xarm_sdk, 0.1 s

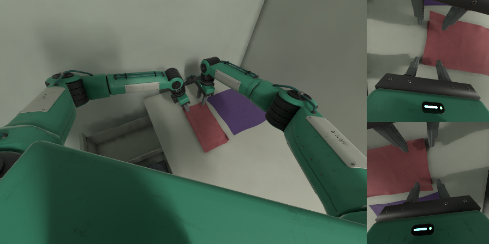R 688 60 841, -11 9 -99, 79 61 -3, 44. L 624 134 839, 14 -23 -96, -79 -61 4, 46. Base. Head 14 57. Camera 124 19 1480, 52 13 -84, 24 -97 0
right.set_servo_cartesian([687.6, 60.0, 840.5, -178.5, -8.0, 127.6])
right.set_gripper_position(340)
left.set_servo_cartesian([624.4, 133.6, 838.8, 177.8, -15.5, -51.4])
left.set_gripper_position(357)
base.move(0.0, 0.0, 0.0)
head.move(14.2, 57.2)

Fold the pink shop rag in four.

right.set_servo_cartesian([685.4, 59.1, 831.2, -178.5, -8.0, 127.6])
left.set_servo_cartesian([624.9, 132.2, 829.6, 177.7, -15.5, -51.4])
base.move(0.0, -0.1, 0.0)
